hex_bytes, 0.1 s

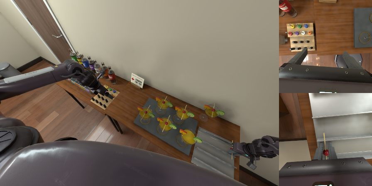R 625 788 69, 0 100 0, -87 0 49, 15. L -236 579 413, 19 96 23, 78 0 -62, 110. Base. Camera 822, 0 81 58, 100 0 0

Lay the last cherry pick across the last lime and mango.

800800800800800800E60800800800800800800000800800800
